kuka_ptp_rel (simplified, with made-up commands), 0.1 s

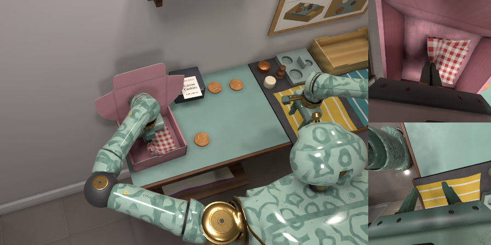R joints 109 47 -86 123 135 -115 20, 439 -178 103, 0 1 -100, 100 7 0, 60. L joints 107 65 -96 104 123 -104 80, 509 354 43, 0 0 -100, 14 -99 0, 3. Torso joints 208. Base. Camera -79 427 1145, 49 -17 -86, -24 -97 5

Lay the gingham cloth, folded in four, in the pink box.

L: PTP_REL {A1 -0.89, A2 0.77, A3 0.09, A4 -0.52, A5 -0.79, A6 0.85, A7 -1.67}
L: GRIP(4.8)
